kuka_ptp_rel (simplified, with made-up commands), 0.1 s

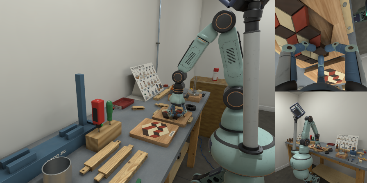R joints 0 1 142 1 26 -122, 270 2 35, 1 1 -100, -51 86 0, 28, tips 0 -23 132, 17 9 133, -20 11 132. Torso joints 233. Base. Camera 21 1004 487, 44 -85 -29, -89 -46 2

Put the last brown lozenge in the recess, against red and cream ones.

PTP_REL {A1 0.02, A2 -0.21, A3 -0.06, A4 0.00, A5 0.27, A6 -0.01}
GRIP(33.6)
SET_thumb({thumb_x 0.0, thumb_y -2.0, thumb_z 0.0})
SET_index({index_x 2.0, index_y 1.5, index_z 0.1})
SET_middle({middle_x -1.6, middle_y 1.1, middle_z 0.0})
